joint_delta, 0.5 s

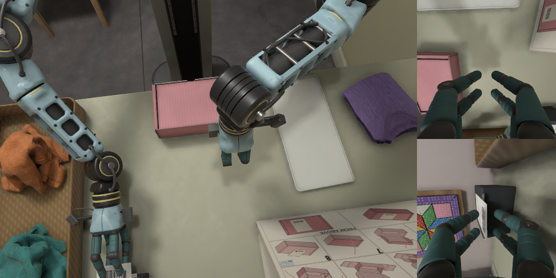R joints 80 25 -124 61 -14 -38 -47, 751 -211 855, 96 1 -28, -28 0 -96, 24, tips 18 -20 131, 19 21 131, -19 20 131, -19 -20 131. L joints 82 22 -79 79 80 -95 -124, 537 79 938, 4 0 -100, 100 1 4, 16, tips 18 16 131, 19 -16 131, -19 -16 131, -19 16 131. Torso joints 673. Base. Camera 708 20 1507, -33 2 -94, 12 99 -2

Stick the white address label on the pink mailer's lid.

R498496501489500506501491t500504500i500494500m500495500r500506500 L500500500500500500500501t500500500i500499500m500500500r500500500 B500500500
